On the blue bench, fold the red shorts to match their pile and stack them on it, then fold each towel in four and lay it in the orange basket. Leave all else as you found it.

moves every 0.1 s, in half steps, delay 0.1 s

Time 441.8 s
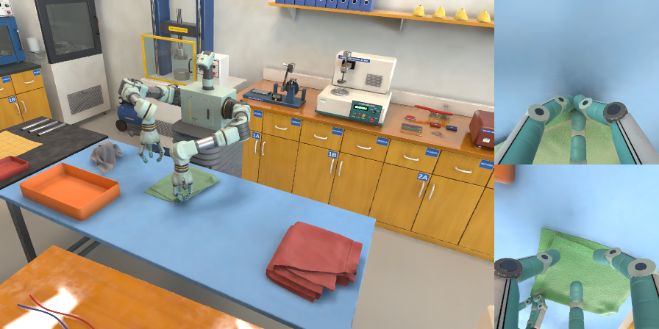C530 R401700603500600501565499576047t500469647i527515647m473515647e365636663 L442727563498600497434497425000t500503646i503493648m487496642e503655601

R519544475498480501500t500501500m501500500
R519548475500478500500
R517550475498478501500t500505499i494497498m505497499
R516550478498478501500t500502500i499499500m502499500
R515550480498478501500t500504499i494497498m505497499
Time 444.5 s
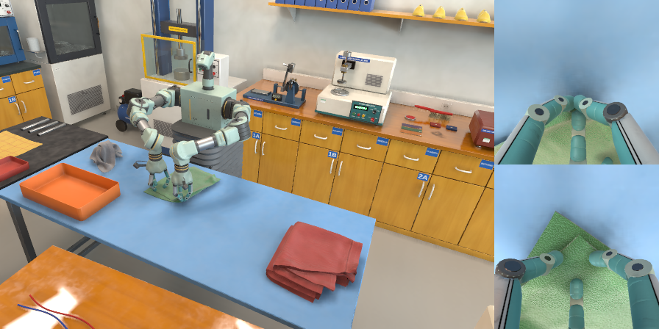C530 R408731592500600500536500593038t500473646i523513646m476514647e375657653 L442727563498600497434497425000t500503646i503493648m487496642e503655601

Ri501501501
R499500504
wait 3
R501500504t500505500i496498500m503498500
hold
R504500505
R506500504t500505500i496498500m503498500
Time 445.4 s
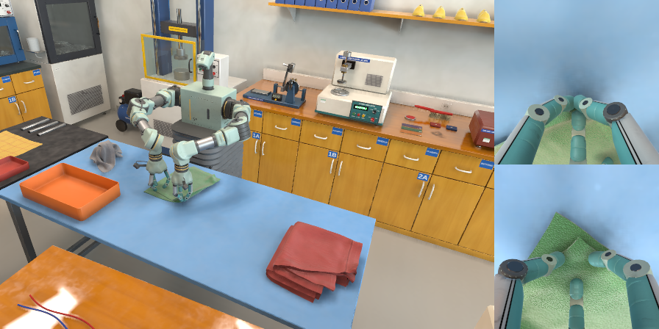C530 R409731592500600500536500593033t500476646i521512646m478513646e376657653 L442727563498600497434497425000t500503646i503493648m487496642e503655601

R506500504i496498500m503498500
R506500504t500505500i496498500m503498500
R506500504t500505500i496498500m504498500
Rt500505500i496498500
R506500504t500505500i496497500m504498500
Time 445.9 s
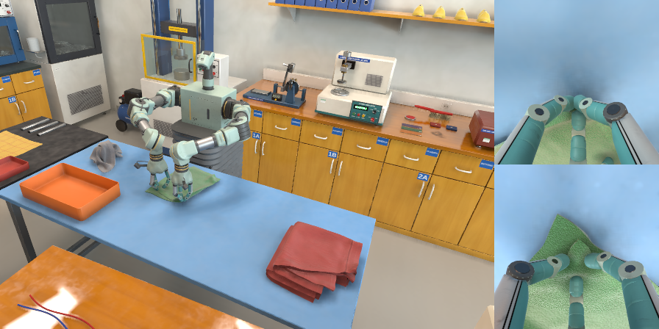C530 R409731592500600500536500593024t500482647i517510647m481511646e376657653 L442727563498600497434497425000t500503646i503493648m487496642e503655601

Rt500506500i495497500m504498500
R506500504t500506500i495497500m504497500
Rt500507499i495497500m504497500
Rt500507499i494497499m505497499
R503502503t500507499i494497499m505497499
